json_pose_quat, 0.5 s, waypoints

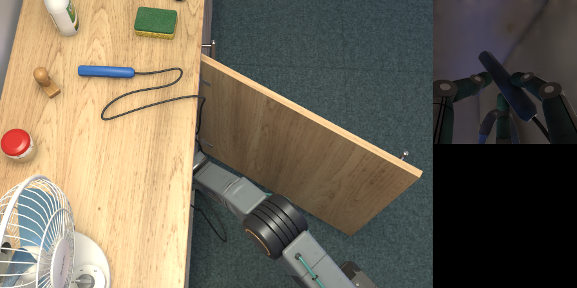R 821 193 493, 56 76 -34, -20 -27 -94, 28, tips 0 -27 147, 18 7 150, -18 7 150. Camera 341 237 1779, 28 -25 -93, -67 -74 0
{"arm": {"position": [0.821, 0.193, 0.493], "rotation": [0.547, -0.777, 0.255, -0.180], "gripper": 0.028, "thumb": [0.000, -0.027, 0.147], "index": [0.018, 0.007, 0.150], "middle": [-0.018, 0.007, 0.150]}}

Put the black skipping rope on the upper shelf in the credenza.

{"arm": {"position": [0.870, 0.243, 0.443], "rotation": [0.504, -0.813, 0.248, -0.154], "gripper": 0.013, "thumb": [0.000, -0.028, 0.147], "index": [0.006, 0.005, 0.146], "middle": [-0.007, 0.006, 0.146]}}
